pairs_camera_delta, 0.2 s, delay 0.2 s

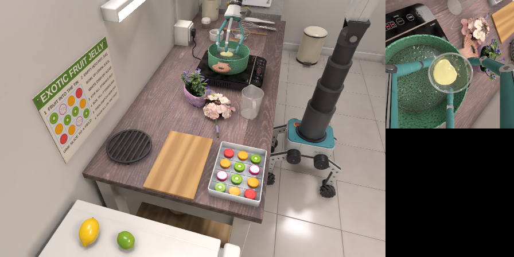R 168 -378 1320, -15 96 22, -95 -8 -30, 78, tips 0 -44 199, 40 23 200, -40 24 200. Base. Camera 808, 0 -72 -69

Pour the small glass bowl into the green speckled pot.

position x=+3 y=-16 z=-4 rotation rx=-18.7 ry=-4.0 rz=+4.3 grip=-15 thumb thumb_x=+0 thumb_y=+6 thumb_z=-1 index index_x=-9 index_y=-5 index_z=-1 middle middle_x=+8 middle_y=-5 middle_z=-1 | base forward=+0 left=+0 turn_left=+0.0
